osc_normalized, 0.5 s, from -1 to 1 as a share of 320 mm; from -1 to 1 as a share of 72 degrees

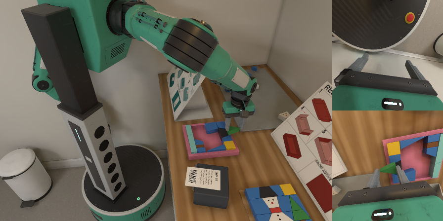R 132 -654 944, -1 0 -100, -63 78 0, 49. L 84 241 467, -1 0 -100, -64 77 0, 110. Base. Camera -564 -813 1593, 63 45 -63, 55 -83 -5

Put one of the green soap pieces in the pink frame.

[-0.227, 0.087, -0.011, -0.002, -0.003, 0.000, 0.23, -0.001, 0.000, 0.000, 0.000, 0.000, 0.000, -1.00, 0.000, 0.000, 0.000]
